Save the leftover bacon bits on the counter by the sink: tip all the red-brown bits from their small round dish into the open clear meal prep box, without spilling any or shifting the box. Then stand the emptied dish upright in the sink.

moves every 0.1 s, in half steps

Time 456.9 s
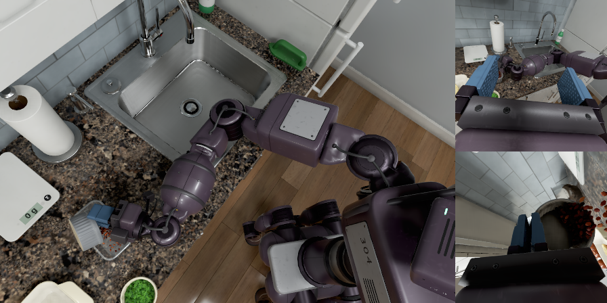C568 R445688282403500524490590458006e527688350 L522620221458507591591499542094e563688134

R518510512476506522500
R516510511478506521500
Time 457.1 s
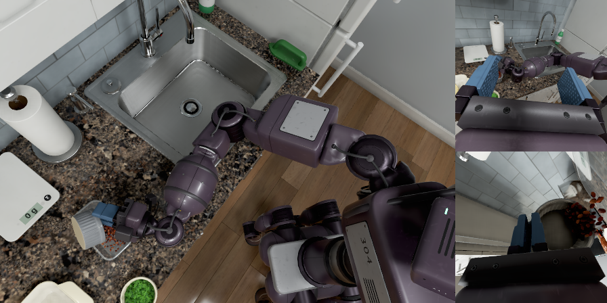C568 R447689284404494526482585450006e529691350 L522620221458507591591499542094e563688134

R512508507482504516500
R508504505488502510500
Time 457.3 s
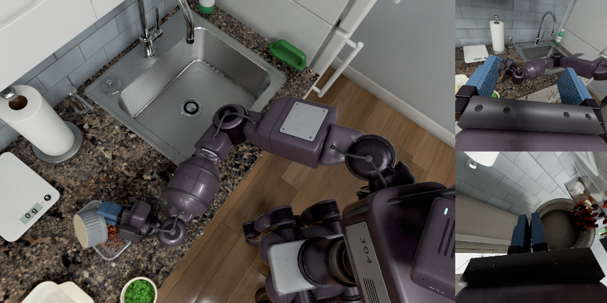C568 R448690284405490528475580445006e530694350 L522620221458507591591499542094e563688134

R504502502
hold
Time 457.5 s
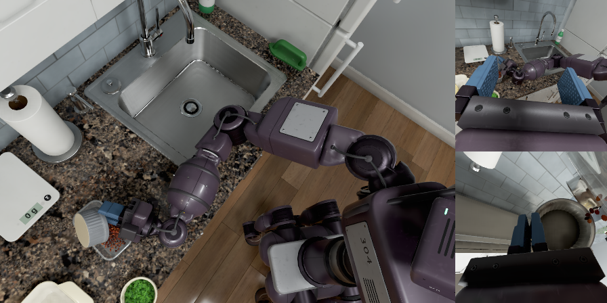C568 R448690285405489529474578443006e531695350 L522620221458507591591499542094e563688134

hold
hold
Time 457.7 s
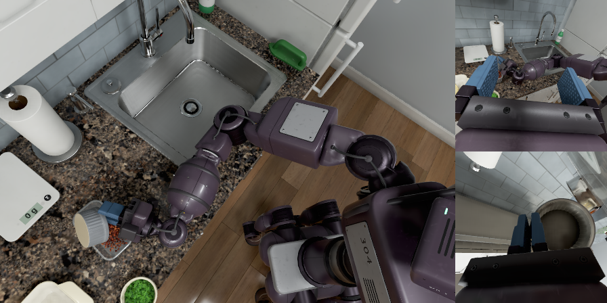C568 R448690285405489529474578443006e531695350 L522620221458507591591499542094e563688134

hold
R500500500499500503500
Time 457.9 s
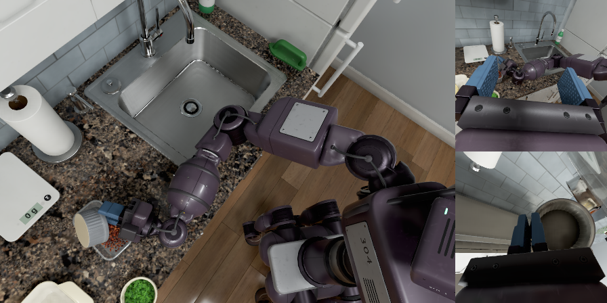C568 R448690285405489529474578443006e531695350 L522620221458507591591499542094e563688134

hold
hold
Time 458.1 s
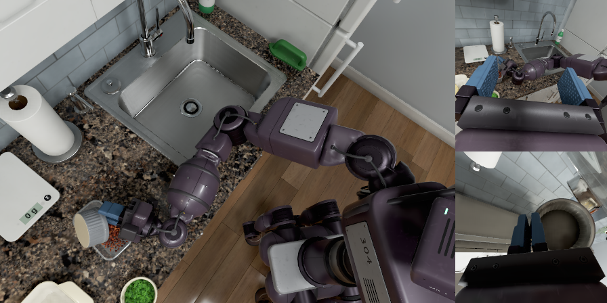C568 R448690285405488529473578443006e531695350 L522620221458507591591499542094e563688134

hold
R502496506503498498500
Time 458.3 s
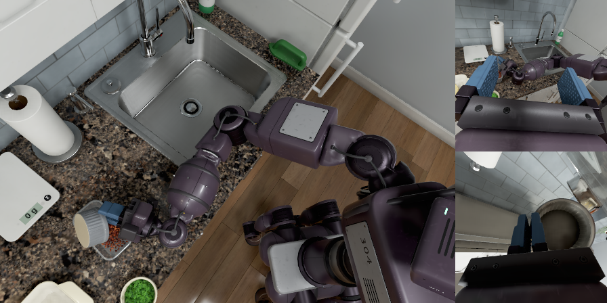C568 R448690285405488529473578443006e531695350 L522620221458507591591499542094e563688134

R501494513508496495500
R503492527516490492500
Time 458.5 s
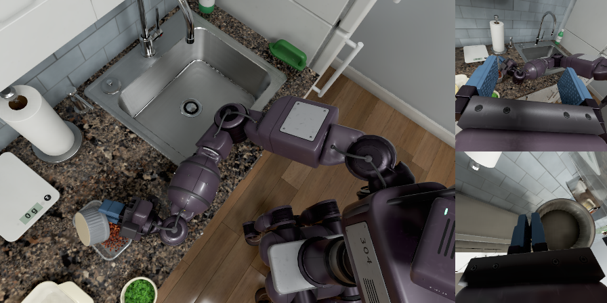C568 R449690286404490527476580445006e531694352 L522620221458507591591499542094e563688134

R506492539524486489500e514458562
R509490551529484486500
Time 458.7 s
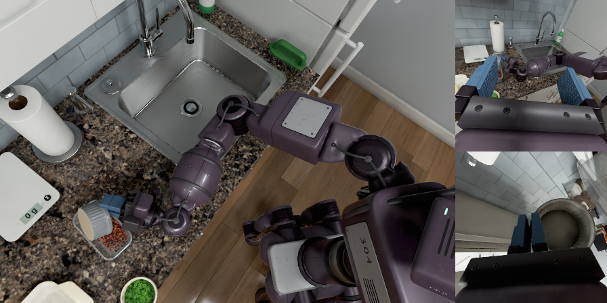C568 R449689290403491521482586452006e532690359 L522620221458507591591499542094e563688134

R508488557528484484500
R509490561528484484500
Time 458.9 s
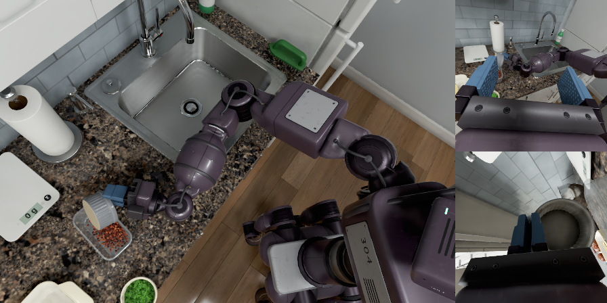C568 R450688296401495514490591461006e535684367 L522620221458507591591499542094e563688134

R508492564528484484500
R510492567529484482500
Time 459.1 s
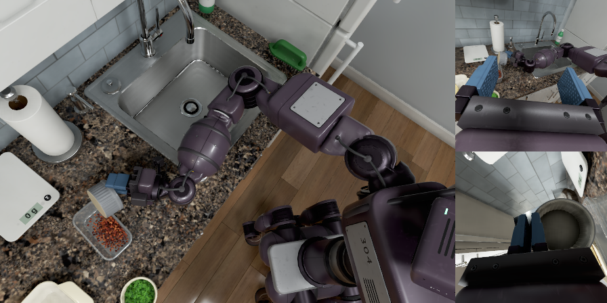C568 R451687303400500508498596471006e539677375 L522620221458507591591499542094e563688134

R511492569529484482500e543420567
R512492573529484482500
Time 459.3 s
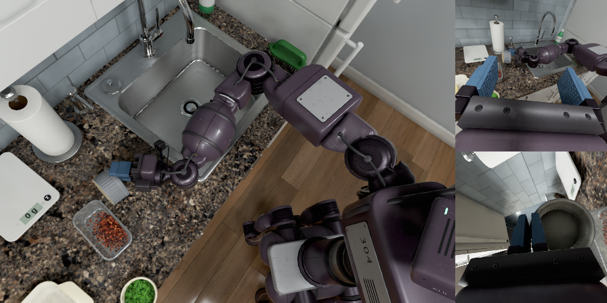C568 R452687310400507502506598482006e544669382 L522620221458507591591499542094e563688134

R513494575527484480500
R514496577527486480500
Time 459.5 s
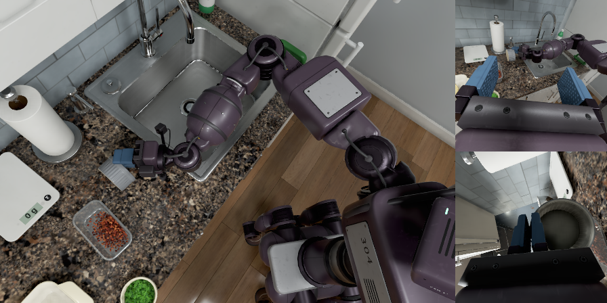C568 R454686318401514497514599493006e549660388 L522620221458507591591499542094e563688134

R513496580527488480500
R513496582527488480500
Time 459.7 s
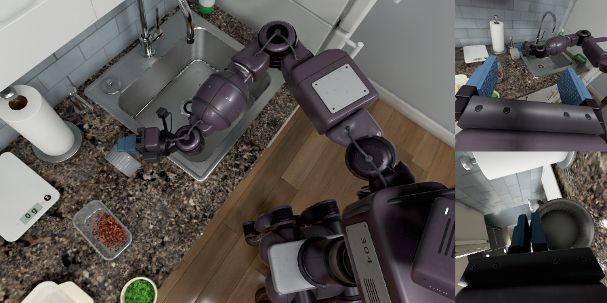C568 R455686327403522494522597505006e555652393 L522620221458507591591499542094e563688134

R514498584527488480500
R515500586529490479500
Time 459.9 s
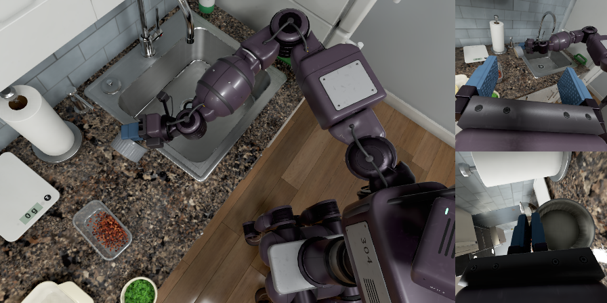C568 R456686336405530493529594516006e561645396 L522620221458507591591499542094e563688134

R515502586529490479500
R514504588529492479500
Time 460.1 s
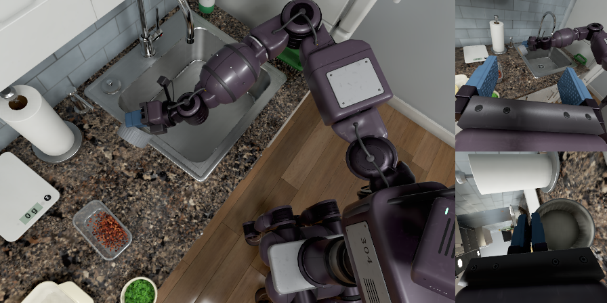C568 R458686345408539493536589528006e566639398 L522620221458507591591499542094e563688134

R515508590530492480500
R515512590530492480500
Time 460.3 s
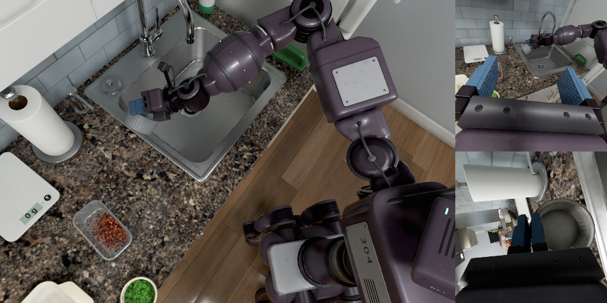C568 R460687355412546495541583539006e570635399 L522620221458507591591499542094e563688134

R515518590530494480500
R516530587533496481500
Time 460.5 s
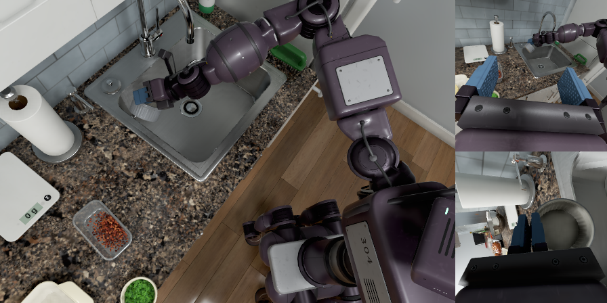C568 R461689364415553498546574549006e573632399 L522620221458507591591499542094e563688134

R515542583534494483500
R513558572534494483500
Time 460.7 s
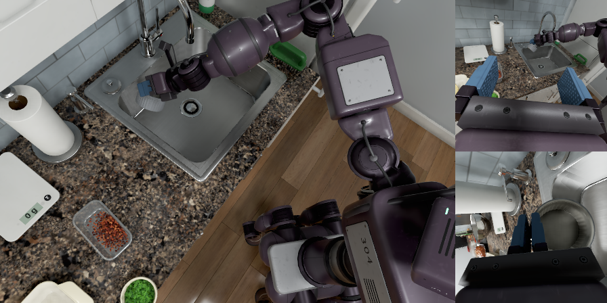C568 R463694373419559504549564559006e574631400 L522620221458507591591499542094e563688134

R511570562534496483500
R508582545534496483500
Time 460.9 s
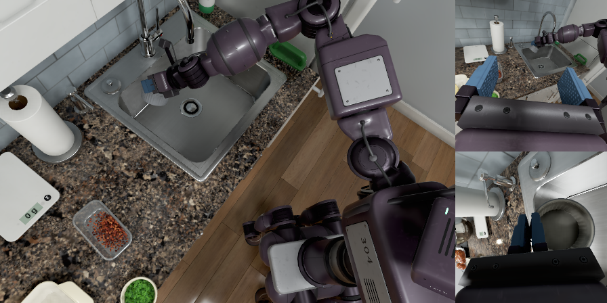C568 R464702380423563510552553567006e573633400 L522620221458507591591499542094e563688134

R506588532535496484500
R505594523535496484500e463536491
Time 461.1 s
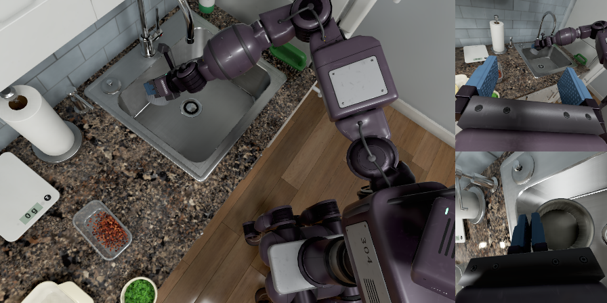C568 R464711384426565517554541574006e570637399 L522620221458507591591499542094e563688134

R505594516536494486500e455544486
R502594511535494487500e457550485
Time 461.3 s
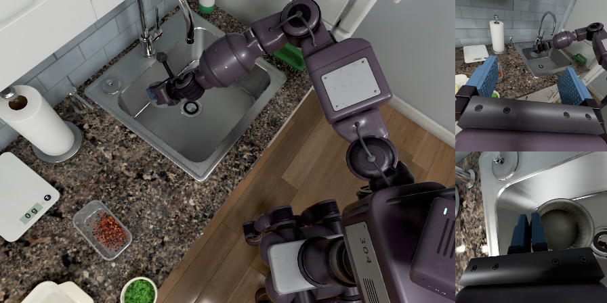C568 R465722386429566524554527580006e565642398 L522620221458507591591499542094e563688134

R505594508535494487500e458554482
R504592507533494488500
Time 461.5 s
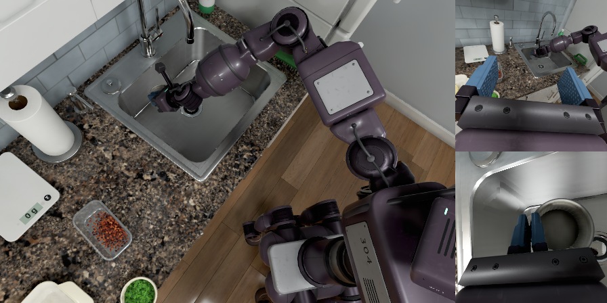C568 R465732387432566532553514584006e561647396 L522620221458507591591499542094e563688134

R502586503530494490500
R501576502519496493500
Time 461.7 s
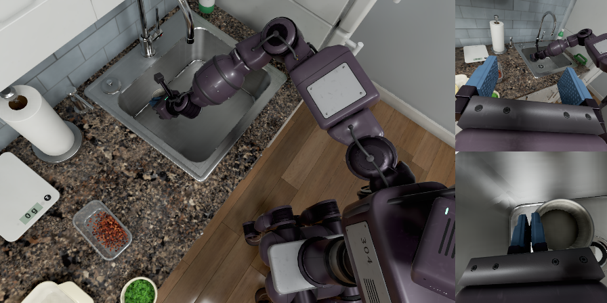C568 R465742388433565537551503586006e557654393 L522620221458507591591499542094e563688134

R503562501509498496500
R503546501
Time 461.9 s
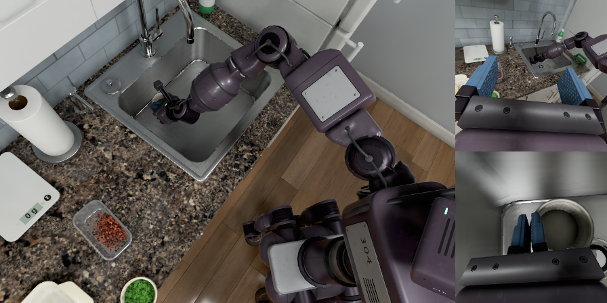C568 R465749388434564539550499586006e554659392 L522620221458507591591499542094e563688134

R502534499502500499500
R499526498502500499500
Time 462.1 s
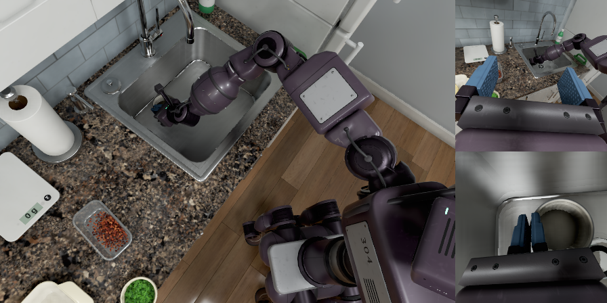C568 R465753388434564540550498586006e553662391 L522620221458507591591499542094e563688134

R502524499
R501518502
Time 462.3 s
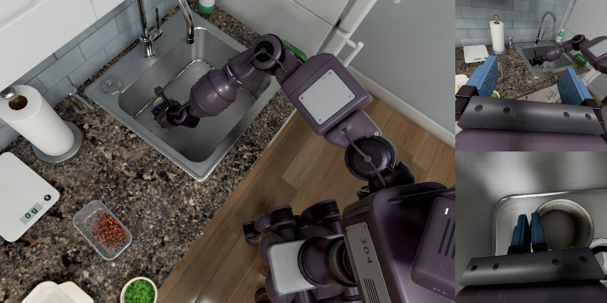C568 R465756388434564540550498586006e553664390 L522620221458507591591499542094e563688134

R500510500
hold
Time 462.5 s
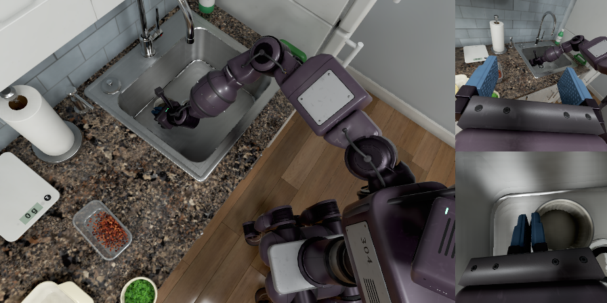C568 R465757388434564540550498586006e553665390 L522620221458507591591499542094e563688134

hold
hold
R500502500500500500529
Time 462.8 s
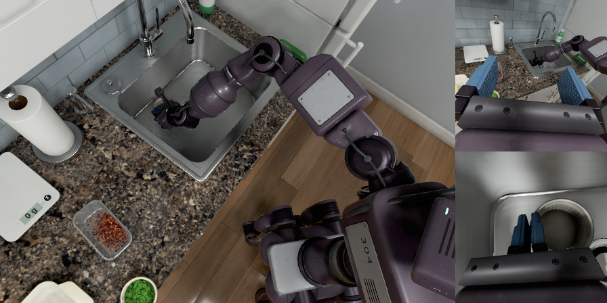C568 R465757388434564540550498586006e553665390 L522620221458507591591499542094e563688134

hold
hold
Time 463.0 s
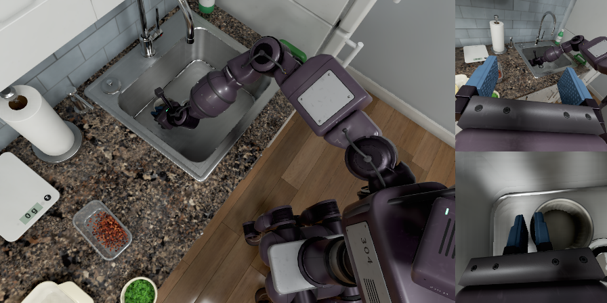C568 R465757388434564540550498586022e552665390 L522620221458507591591499542094e563688134

hold
hold
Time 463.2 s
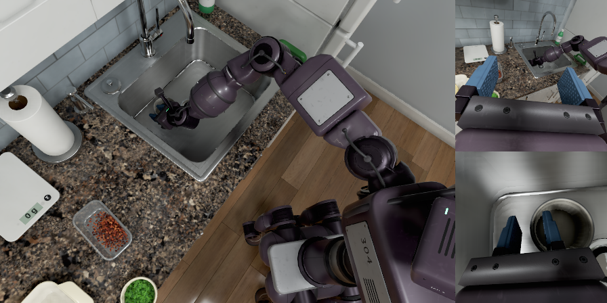C568 R465757388434564540550498586035e552665390 L522620221458507591591499542094e563688134

hold
R500498500
R502490499
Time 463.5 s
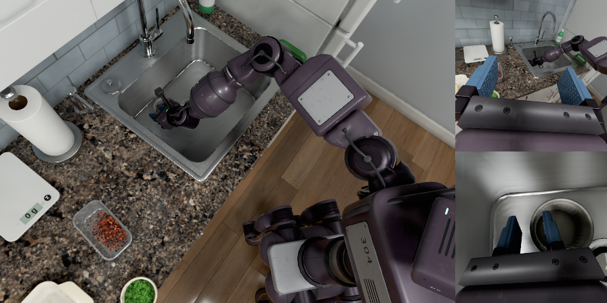C568 R465757388434564540550498586035e553665390 L522620221458507591591499542094e563688134

R505478497500500500540
R510458493500500500540
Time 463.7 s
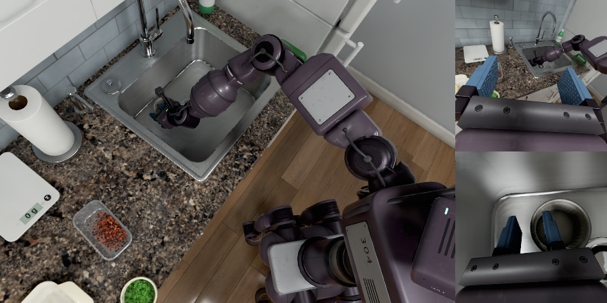C568 R466755387434564540550498586035e553663391 L522620221458507591591499542094e563688134

R513440491500500500540
R517426489500500500540
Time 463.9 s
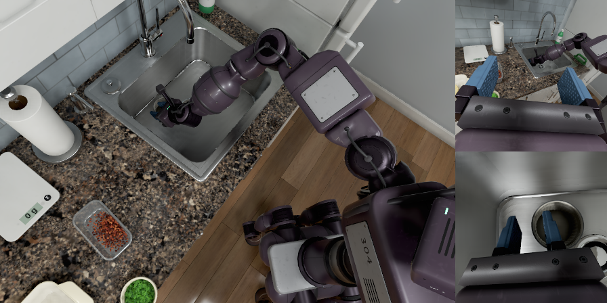C568 R467748386434564540550498586042e555658392 L522620221458507591591499542094e563688134

R522420486500500500540
R525412484498500501537
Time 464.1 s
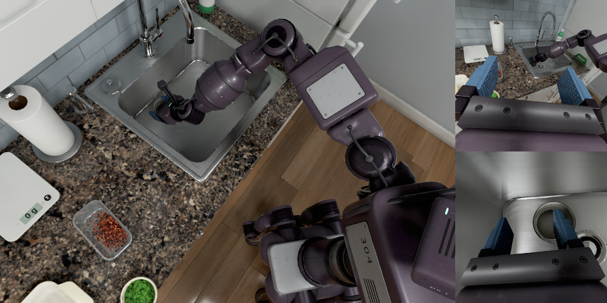C568 R470740385434564540550498587071e559652395 L522620221458507591591499542094e563688134

R528410484
R528410484498500501500
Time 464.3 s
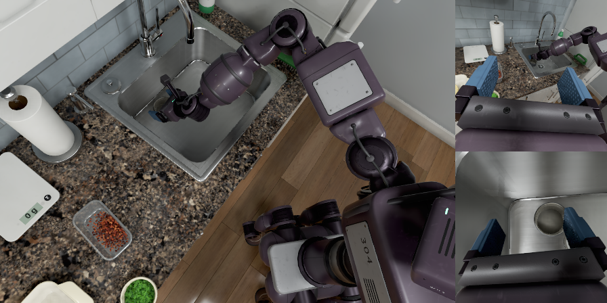C568 R473730383434564539550498587094e563645397 L522620221458507591591499542094e563688134

R529412482
R527416483498500501500
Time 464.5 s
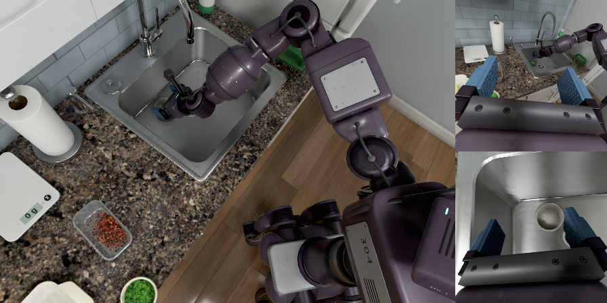C568 R476720381434564539550499587094e568640398 L522620221458507591591499542094e563688134

R524424485
R517444489498500501500
